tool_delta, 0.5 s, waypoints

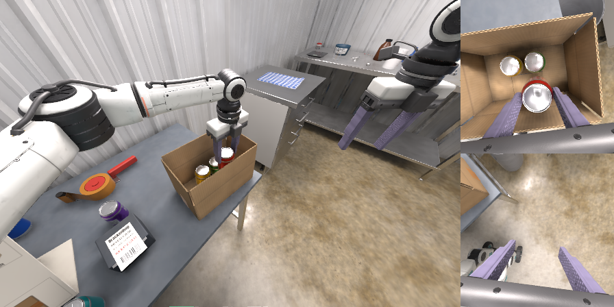R 359 281 310, 0 100 0, 100 0 0, 90. L -15 410 394, -6 100 6, 74 1 67, 65. Base. Head 0 46. Camera 1364, 0 72 70, 100 0 0

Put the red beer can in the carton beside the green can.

R500500500 L493501581500500500490 B500500500
